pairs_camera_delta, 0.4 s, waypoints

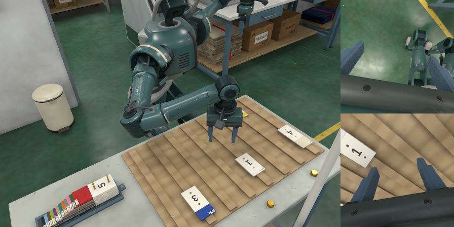R 178 85 912, 5 77 63, -99 -3 12, 66. L 388 -449 1386, 7 77 64, -47 59 -66, 110. Base. Camera 1570, -6 -77 -63

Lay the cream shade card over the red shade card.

R: position x=+138 y=-34 z=+35 rotation rx=-0.6 ry=-12.5 rz=-10.8 | L: position x=+0 y=+0 z=+0 rotation rx=-0.1 ry=+0.0 rz=+0.0
